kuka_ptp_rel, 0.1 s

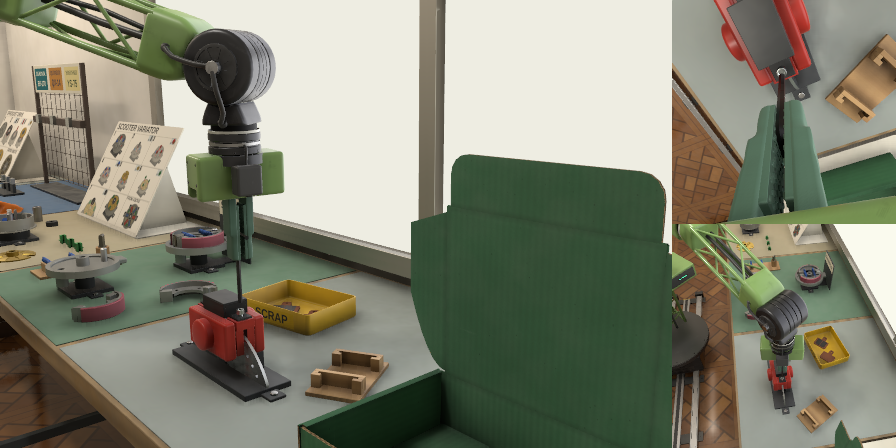R joints 6 47 63 1 71 46, 1035 -98 162, -1 2 -100, 79 62 0, 4. Torso joints 538. Base. Camera 1285 -922 395, -15 97 -21, 99 15 -2

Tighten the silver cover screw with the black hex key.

PTP_REL {A1 0.09, A2 -0.05, A3 0.23, A4 0.06, A5 -0.32, A6 8.45}
GRIP(0.0)
